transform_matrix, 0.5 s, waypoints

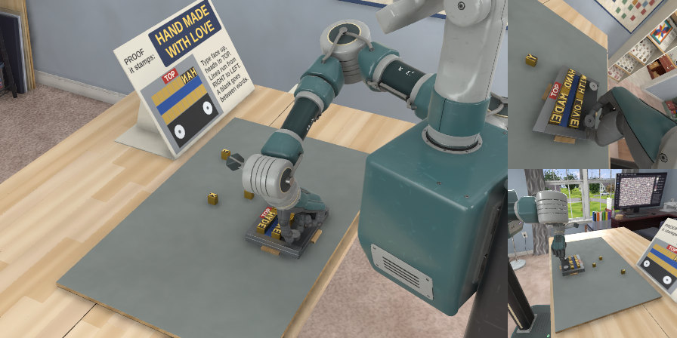R 349 -19 49, 1 3 -100, 4 -100 -3, 12, tips 10 27 124, 16 65 125, 6 43 71, -10 40 63, -21 39 57. Camera -283 707 885, 59 -57 -58, -70 -72 0
matrix: 0.999 0.040 0.006 0.349 0.040 -0.999 0.034 -0.019 0.007 -0.034 -0.999 0.049; gripper: 0.012; thumb: 0.010 0.027 0.124; index: 0.016 0.065 0.125; middle: 0.006 0.043 0.071; ring: -0.010 0.040 0.063; little: -0.021 0.039 0.057

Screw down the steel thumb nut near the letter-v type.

matrix: 0.576 0.817 -0.019 0.350 0.818 -0.575 0.021 -0.018 0.007 -0.028 -1.000 0.049; gripper: 0.013; thumb: 0.015 0.030 0.124; index: 0.015 0.065 0.125; middle: 0.006 0.043 0.074; ring: -0.010 0.040 0.066; little: -0.021 0.039 0.059
